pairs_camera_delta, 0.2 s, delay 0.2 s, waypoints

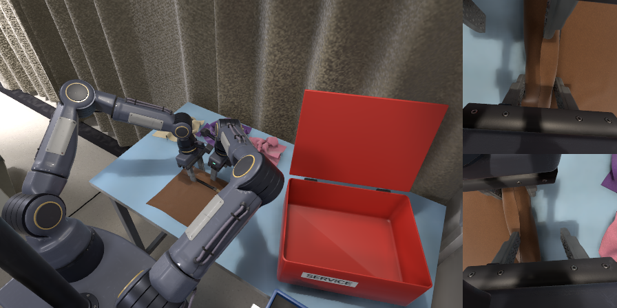R -44 61 1084, -16 61 77, 53 -61 59, 65. L -127 74 1113, 16 75 64, -54 61 -59, 45. Base. Camera 868, 0 -70 -72

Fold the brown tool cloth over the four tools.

R: position x=-5 y=+7 z=-7 | L: position x=+0 y=+0 z=+0 rotation rx=-0.1 ry=+0.0 rz=-0.1 grip=-2 | base forward=+0 left=+0 turn_left=+0.0
